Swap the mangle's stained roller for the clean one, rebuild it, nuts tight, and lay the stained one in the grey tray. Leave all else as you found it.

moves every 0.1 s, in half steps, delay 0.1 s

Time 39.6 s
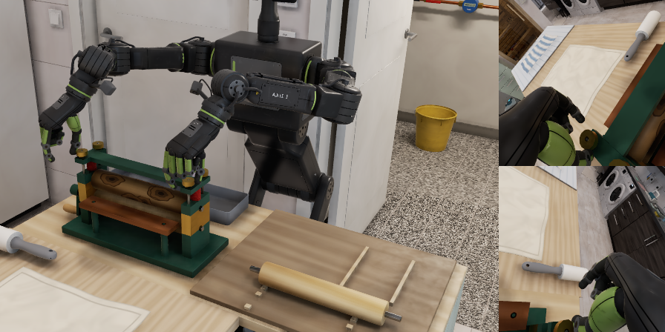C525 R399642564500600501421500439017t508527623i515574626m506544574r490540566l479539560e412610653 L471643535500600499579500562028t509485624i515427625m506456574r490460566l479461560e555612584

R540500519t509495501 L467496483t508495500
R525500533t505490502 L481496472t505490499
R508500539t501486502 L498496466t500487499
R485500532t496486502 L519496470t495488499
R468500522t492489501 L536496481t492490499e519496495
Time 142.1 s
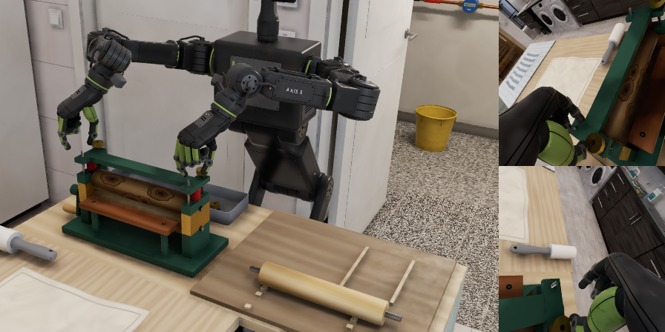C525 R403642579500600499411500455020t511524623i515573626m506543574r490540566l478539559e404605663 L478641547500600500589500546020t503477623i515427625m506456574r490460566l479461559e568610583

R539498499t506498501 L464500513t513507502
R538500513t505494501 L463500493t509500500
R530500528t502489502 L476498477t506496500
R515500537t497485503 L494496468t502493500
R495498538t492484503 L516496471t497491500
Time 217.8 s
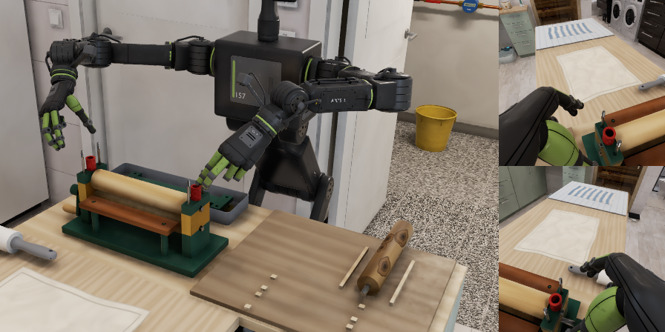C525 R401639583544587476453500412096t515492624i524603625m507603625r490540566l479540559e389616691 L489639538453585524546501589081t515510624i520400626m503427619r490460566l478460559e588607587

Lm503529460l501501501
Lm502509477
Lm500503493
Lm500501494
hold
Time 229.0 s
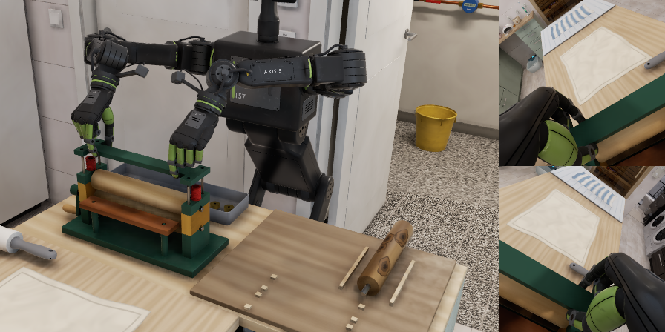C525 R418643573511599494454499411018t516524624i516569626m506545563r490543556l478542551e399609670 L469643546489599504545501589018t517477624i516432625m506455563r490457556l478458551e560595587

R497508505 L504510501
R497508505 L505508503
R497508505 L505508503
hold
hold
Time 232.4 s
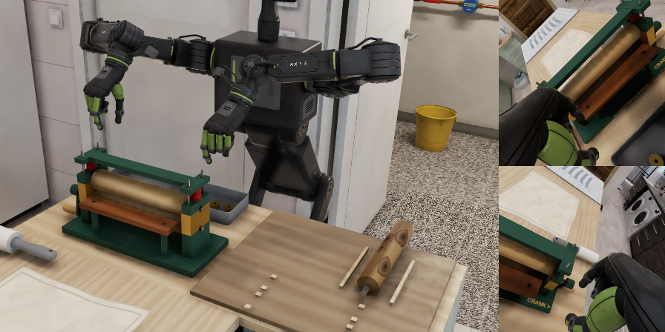C525 R417639606505600495439499421026t515518624i515575626m506544574r490541566l479540559e390605693 L488653583497600501566501575026t516482624i515425625m506456574r490460565l479461559e580592590

R500564568505510503500 L528588555499510496500e502538485
R500578568503510503500 L524582546500508498500e497538486
R500590568503510503500 L517576535500506498500e492538485
R499586562502508501500 L512572522500504498500e488542484
R501576553502508501500 L508570515e486544485
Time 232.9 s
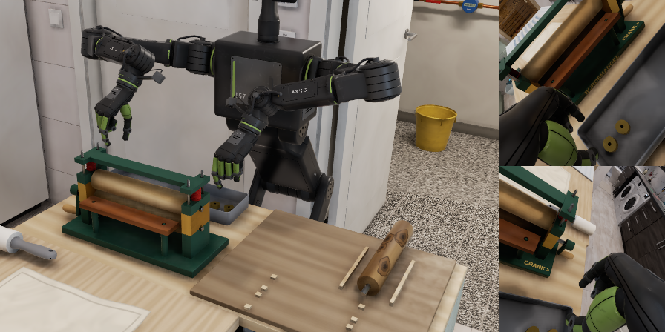C525 R416660624502600497432499427026t515518624i515575626m506544574r490540566l479540559e387614706 L493675594500600500571500571026t516482624i515425625m506456574r490460566l479461559e579603586

R502572543502506501500 L504560507500502500500e487538489
R502570533502504501500 L503544503
R501568522 L502522500
R501566514500502502500 L502506500
R502554508
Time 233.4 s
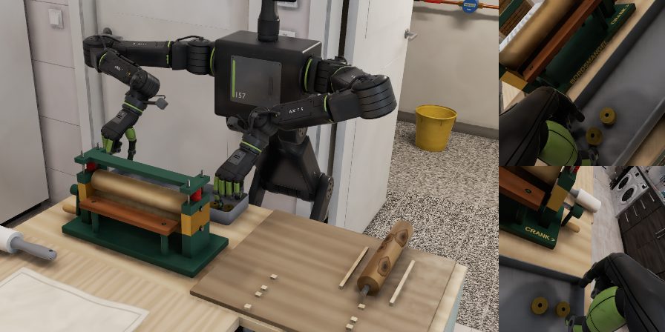C525 R416680632501600499429499430026t515518624i515575626m506544574r490540566l479540559e387622710 L493686595500600500571500570026t516482624i515425625m506456574r490460566l479461559e577609584

R502538501
R500520500
hold
hold
hold
R503512505t500505500i500495500 L501512504t500495500i500504500
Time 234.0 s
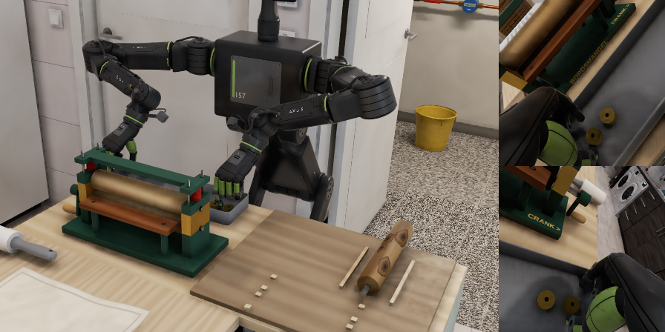C525 R416686632500600499429499430026t515518624i515575626m506544574r490540566l479540559e387624710 L493686595500600500571500570026t516482624i515425625m506456574r490460566l479461559e577609584

R504524509 L501524506
R504526507t500505500i500494500 L501526506
R503518503t500504500i500494500 L502518501t500496500i500504500
R502508500t500504500i500494500 L502510501t499496500
Rt500504500i500494500 L502502501i499504500
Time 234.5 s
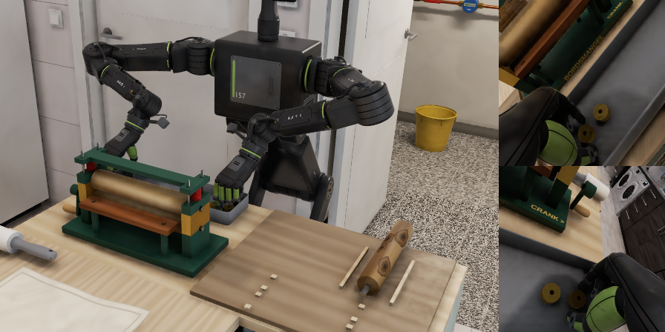C525 R416691633500600499429499430017t515524624i516568626m506544574r490540566l479540559e387626710 L493691595500600500571500570018t516477624i515429625m506456574r490460566l479461559e576614584

R502498501t500504500i500494500 Lt500496500i500504500
Rt499500500i500498500 Lt500496500i500504500
Rt500505499i500494498r500500499 Lt500496500i500504500
Rt500510498i501491497m500500497r500500497l500500498 Lt500496500i500504500
Rt501513497i501488496 Lt500497499i500503499
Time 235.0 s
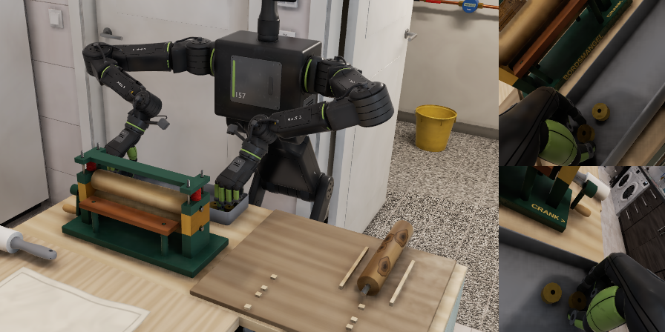C525 R416691633500600499429499430013t515526625i515564626m506544574r490540566l479540559e387626710 L493691595500600500571500570012t515472625i515434625m506456574r490460566l479461559e576614584

Rm500500497r500500497l501500497 Lt501492498i501507498m500500498r500500498l500499498
Rt501514497i502488497m500500497r500500497 Lt501488496i502512496m500500497r500500497l501500497
Rm500500497l501501498 Lm500500497
Rt501514496i502487496m500500497r500500497l500500498 Lt501488497i502512497m500500497r500500497l501499497
Rm500500497l500500498 Lm500500497r500500497l501500497
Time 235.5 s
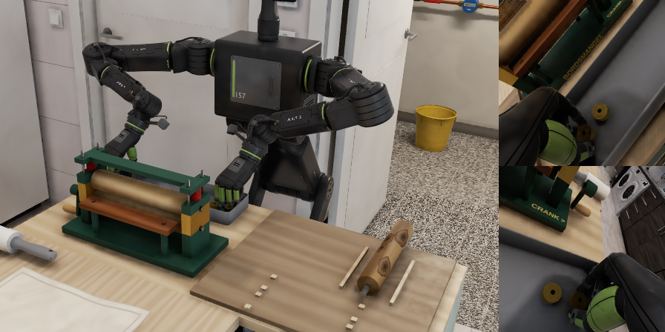C525 R416691633500600499429499430011t515528625i515564626m506544569r490540561l479540555e387626710 L493691595500600500571500570010t515471624i516435625m506456571r490460563l479461557e576614584

Rm500500497r500501497l500500498 Lm500500497
Ri502486496m500500497r500501497l500501498 Lm500500497r500500497l500500498
R502494501 L502494501
R502488501m500500497r500501498l500501498 L502488501m500500497r500499497l500499498
R502470501 L502468500
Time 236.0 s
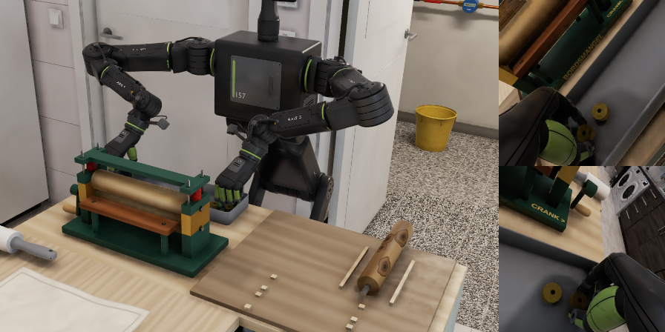C525 R416691633500600499429499430011t515528624i515563626m507544565r490541557l478541552e387626710 L493691595500600500571500570010t515471624i516435625m506456567r490460559l479460553e576613584

R502450500 L502444500t502488497m500500497e508458508
R501430498m500501499r499501499l500501499e499470504 L501424498m500499498r499499499l500499499e514442513
R501420496500502500500 L499414494500502500500
R501416487 L496410484
R501418479502504500500 L496412474500504500500m500499499r500499499l500499499
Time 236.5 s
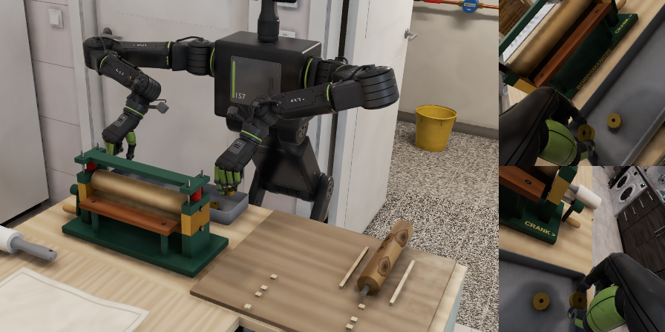C525 R416675632500600498428499431012t515528624i515563626m507545562r490542556l478542551e387619710 L493673594500600500572500570010t515470624i516435625m506455563r490458557l479459551e581600587

R501422473502506500500 L491412465500506500500
R501422465500506500500e505464462 L489410457500508500500e517460518
R499412455500508500500e509456452 L487404450500510500500e513462517
R498404449500510500500e513454443 L486398446500512500500e506470515
R499408447500510500500e517456442 L485408442500512500500e498480509
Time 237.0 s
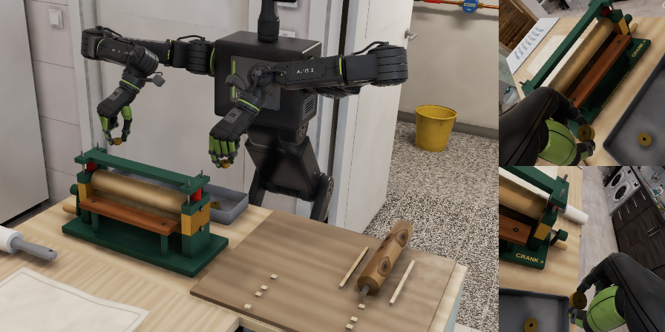C525 R416652622501600499424500435012t515528624i515563626m507545562r490542556l478542551e389609699 L490648583500600500577500564010t515470624i516435625m506454563r490458556l478458551e585590592

R501416448500508500500 L485426440498512500500
R500430442498510500500 L481448433498514500500
R498446435499512502500 L479466423500514500500
R496466427500514502500 L477482415500516500500
R497480420500514500500 L477494415498516500500e459522483
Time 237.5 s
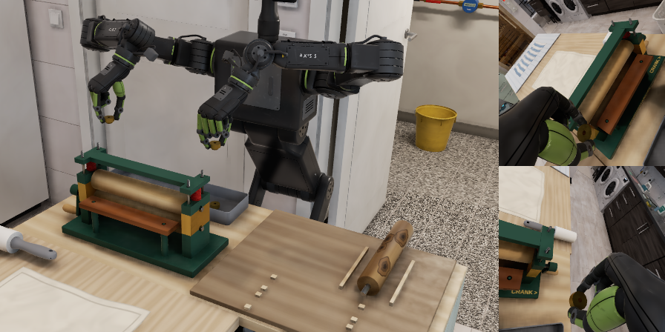C525 R415634606501600499418500443012t515528624i515564626m507545562r490542556l478542551e395600682 L485633564500600501584499554010t515470624i516435625m506454563r490458556l478458551e578592590

R497492420498514500500 L483502430498514500500e462518487
R498496424499514502500 L487506450499510502500
R500502440499512502500 L493514471499506502500
R500508457498508500500 L499524488
R499518478498504500500e513504478 L502516500
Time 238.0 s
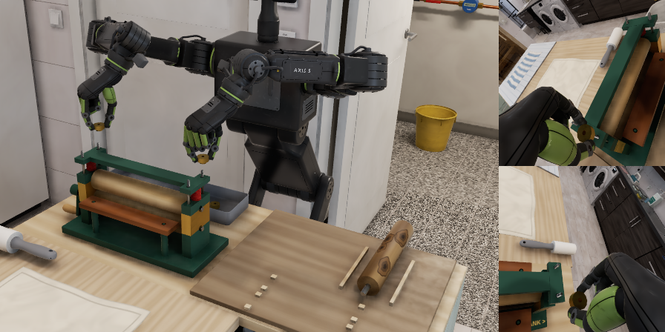C525 R414633586500600499412500453012t515528624i515564626m507545562r490542556l478542551e404599666 L480636548500600501589500546010t515470624i516435625m506454563r490458556l478458551e572596587

R500522494498502500500 L500504502
R500514502
hold
hold
Lt503488497r500499500
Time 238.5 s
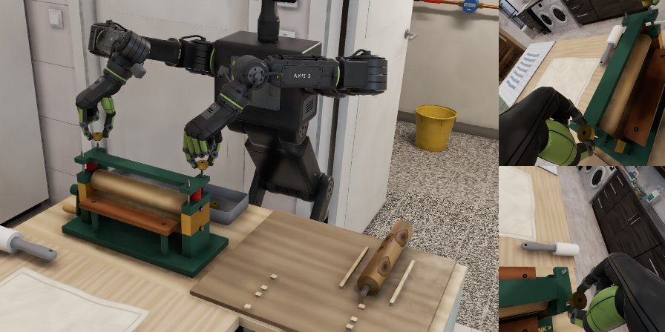C525 R413637583500600499411500455012t515528624i515564626m507545562r490542556l478542551e404600665 L480638548500600500589500546010t515470624i516435625m506454563r490458556l478458551e572597587

R502498501
hold
hold
R501498504t500513497r500501500
hold
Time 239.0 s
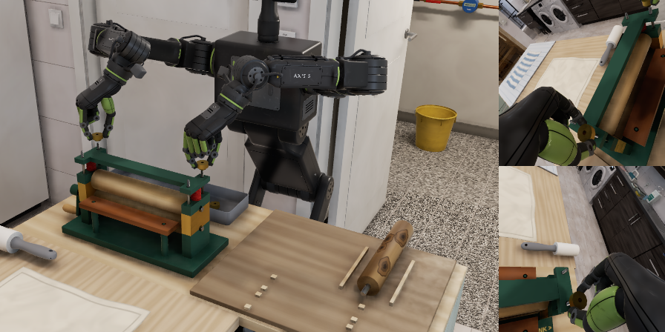C525 R414637583500600499411500455012t515528624i515564626m507545562r490542556l478542551e404600665 L480638548500600500589500546010t517470624i516435625m506454563r490457556l478458551e572597587

hold
hold
R500500500 L501498504498500499500
R500502500 L500500506496500499500
R500502500 L500502506496500499500
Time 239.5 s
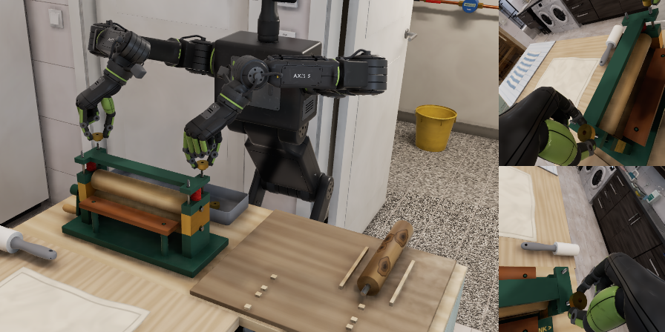C525 R414638583500600499411500455012t515527624i515563626m507545562r490543556l478542551e404601665 L480638548500600499589500546010t517470624i516435625m506454563r490457556l478458551e572596587

R502502501
R502504501 L500502502
R500504502 L500504502
R500504502 L500506502
R501504504 L503504503
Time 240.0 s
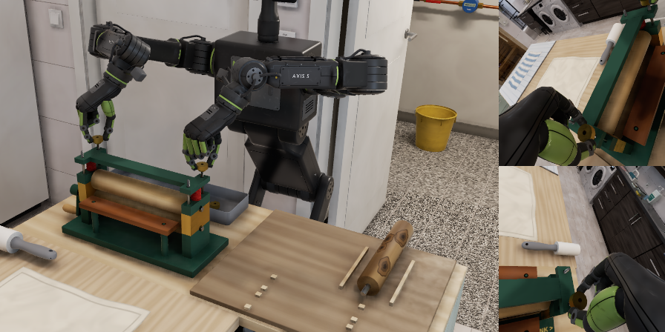C525 R413639583500600499411500455012t515527624i515563626m507545562r490543556l478542551e404601665 L480639549501600498589501546010t517470624i516435625m506454563r490457556l478458551e572597587

R501502504 L503502503
hold
Lt500488497
hold
R500500502t501510498i502490497 L500500502t500491498i500509498
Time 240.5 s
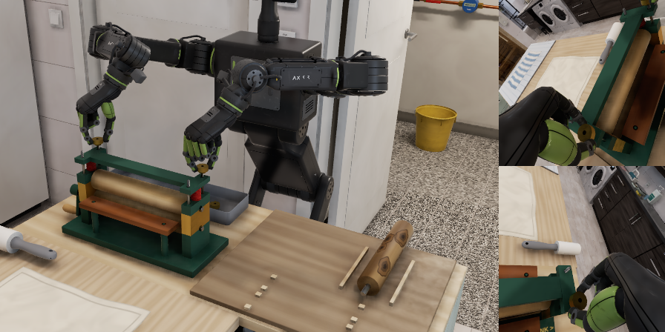C525 R414640583500600499411500455012t515527624i515563626m507545562r490543556l478542551e404602665 L480640549501600498589501546010t516470624i516435625m506454563r490457556l478458551e573597587

R500504502t500503499i500496499 L500504502t501497499i500503499
R500508502t500499500i500501500 L500508502t501501500i500499500
R500506502t500497500i500503500 L500508502500500502500t501503500i501497500
Rt500495500i500505500 L500502500502500501500t501505500i501495500
R501500504t500492500i500511500m500499505r500498504l500498503 L500500500504500501500t499509500i500492500m500501505r500502503l500502504
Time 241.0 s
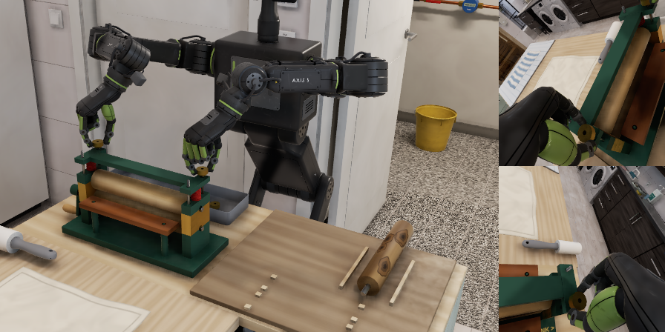C525 R413642583500600499411500455016t515525625i515565626m507545562r490543556l478542551e404603665 L480642548500600498589501546014t517473624i516433625m506454563r490457556l478458551e573598586

R499500504t501495500i500508500m500499506r500499504l500499503 L498500499t499507500i499495500m500502507r500503504l500501503
R499500504t501498500i500504500m500500506r500498507l501498506 L498498500502502500500t499504500m500502507r500501505l501502506
Rt500501500m500500506l501499503 Lm500501507r500501503l500501503
Rm500500505r500500504l501498504 L502498501500500500500t499500500l500500503
Rm500499505r500500502l501499503 L502498501r500500502l500500502
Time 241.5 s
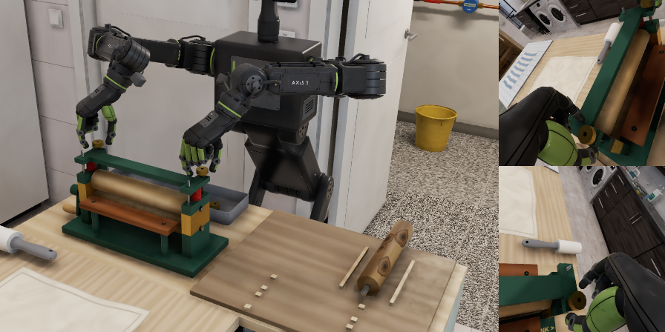C525 R413642583500600499411500455024t515520625i515573626m507544570r490540563l478540556e403603665 L480642548500600501589500545023t516480624i515427625m506457572r490459561l478460556e572599586

R500498498r500500502 Lr500500502
R494496483r500500502 L499496502m500500501l500500502
R485496467502500500500l500500501 L497494503r500500502l500500501
R477496467r500500501 L497496503r500500502l501500501
R468498479 Lr500500502
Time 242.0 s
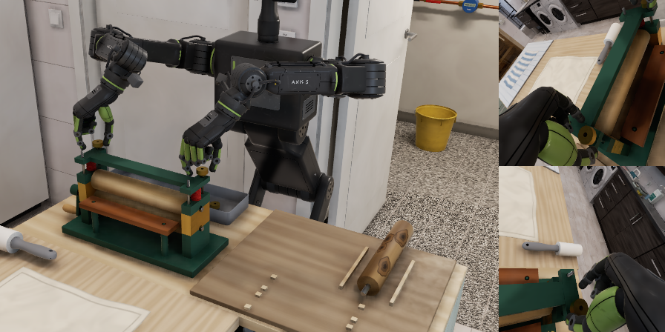C525 R411642578501600500411501454027t515516625i515573626m507543574r490541566l479539559e406603661 L479642548500600500589500545023t515480624i515427625m507457574r490460564l478460559e571599586

R463498501498502500500t500506499 Lr500500502
R466498519t499507499 L498498500l500501501
R476498535t496508499e480498528 L493496487
R490500544t491506499e480496528 L485496473
R510500541t488500500e485498522 L475496475
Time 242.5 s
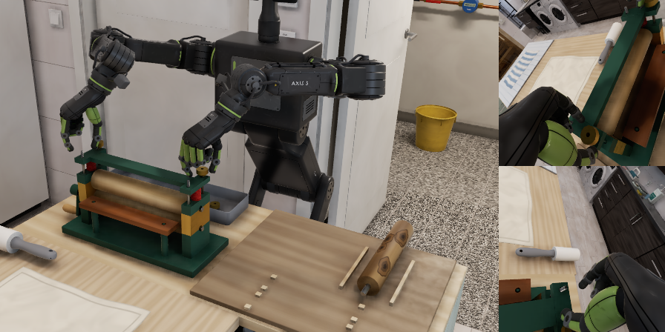C525 R405642579501600499410500456016t524528623i515573626m507543574r490541566l479539559e403603666 L479642545500600501589500545023t515481624i515427625m507457574r490460566l479461560e568600586

R530502530t487492501 L468496485t500498500
R539502509t491488502 L466496502t502494500
R539500490t497485503 L468496518t505493500
R527500475t502486502 L481498532t508493500e491490504
R510498467t508491502 L496498540t512496500e509488504
